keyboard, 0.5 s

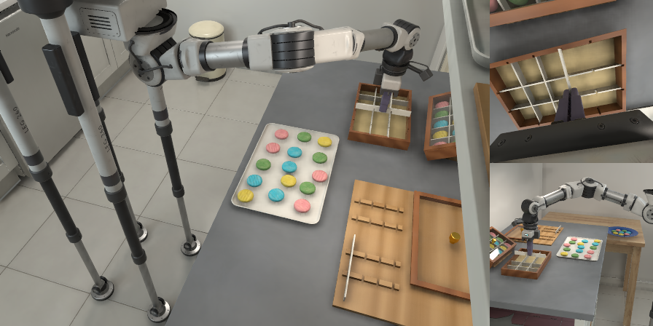R 396 698 957, 0 100 0, -30 0 -95, 2. Base. Camera 758, -1 69 72, 100 2 0

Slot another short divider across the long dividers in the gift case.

> f4 k1 j1 x2
